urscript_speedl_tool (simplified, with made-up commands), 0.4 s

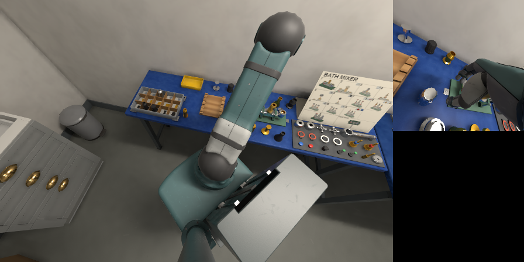R 295 744 574, -4 100 4, 56 -1 83, 51, tips 15 14 124, 21 80 125, 4 80 125. Base. Head -38 62. Camera 856, 0 88 47, 100 0 0

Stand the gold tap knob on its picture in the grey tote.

speedl(in_tool([-0.157, -0.112, 0.005, -0.01, -0.09, 0.22]), a=5)
rq_move(119)
set_thumb([0.000, 0.000, 0.000])
set_index([0.000, 0.000, 0.000])
set_middle([0.000, 0.000, 0.000])
set_base([0.000, 0.000, 0.000])
set_head([0.00, 0.00])
